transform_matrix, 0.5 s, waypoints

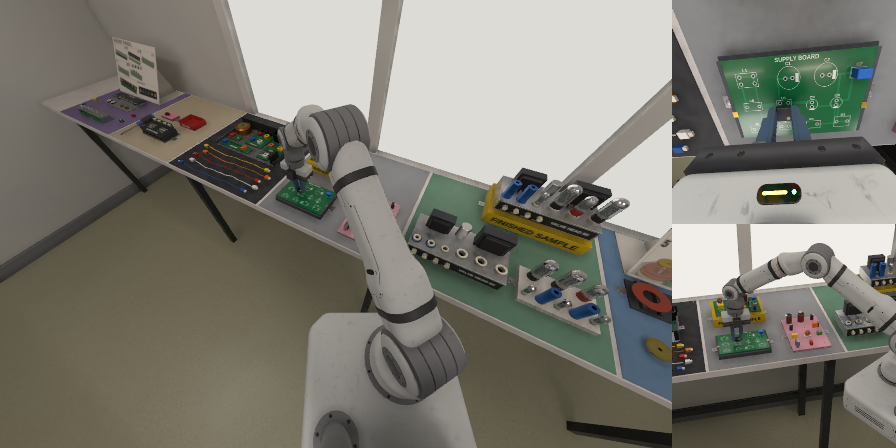R 651 294 55, 0 0 -100, -48 -87 0, 19. Base. Head 0 53. Camera -2 150 682, 60 0 -80, 0 -100 0
matrix: 0.875 -0.485 0.004 0.651 -0.485 -0.875 0.000 0.294 0.004 -0.001 -1.000 0.055; gripper: 0.019
base: 0.000 0.000 0.000
head: 0.000 0.924

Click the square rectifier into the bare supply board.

matrix: 0.879 -0.476 0.005 0.651 -0.476 -0.879 0.000 0.293 0.005 -0.002 -1.000 0.047; gripper: 0.000
